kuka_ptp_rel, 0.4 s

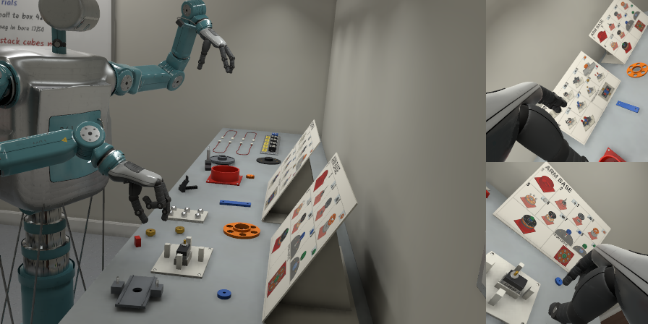R joints 59 51 -59 118 28 -64 53, 555 -188 134, 27 6 -96, 94 20 27, 20, tips 15 23 124, 15 72 125, 7 44 74. L joints -4 85 75 110 96 -115 17, 311 481 431, 0 0 -100, -100 0 0, 96, tips 15 12 123, 21 -106 124, 4 -106 125. Torso joints 282. Base. Camera 1167 -1031 533, -42 88 -24, 89 44 7

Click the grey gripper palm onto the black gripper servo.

R: PTP_REL {A1 -3.20, A2 3.71, A3 1.25, A4 4.15, A5 -4.77, A6 1.16, A7 3.79}
R: GRIP(20.0)
L: PTP_REL {A1 0.07, A2 0.03, A3 0.07, A4 0.13, A5 0.09, A6 -0.09, A7 0.15}
